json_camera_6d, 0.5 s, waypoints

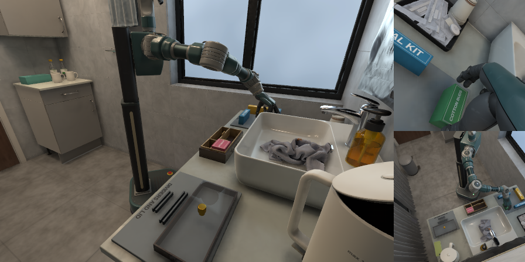R 377 -79 1032, -1 91 42, 88 21 -43, 79, tips 15 1 125, 24 96 126, 6 95 125, -10 40 65, -21 39 59. Base. Camera 426, 0 -91 -42
{"arm": {"position": [0.377, -0.079, 1.032], "rotation": [0.474, -0.360, 0.803, 0.880, 0.207, -0.427], "gripper": 0.079, "thumb": [0.015, 0.001, 0.125], "index": [0.024, 0.096, 0.126], "middle": [0.006, 0.095, 0.125], "ring": [-0.010, 0.040, 0.065], "little": [-0.021, 0.039, 0.059]}, "base": [0.000, 0.000, 0.000]}

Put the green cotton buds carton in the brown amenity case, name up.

{"arm": {"position": [0.377, -0.073, 1.035], "rotation": [0.474, -0.361, 0.803, 0.881, 0.206, -0.427], "gripper": 0.077, "thumb": [0.015, 0.002, 0.124], "index": [0.024, 0.093, 0.126], "middle": [0.006, 0.092, 0.125], "ring": [-0.010, 0.040, 0.066], "little": [-0.021, 0.039, 0.060]}, "base": [0.000, 0.000, 0.000]}
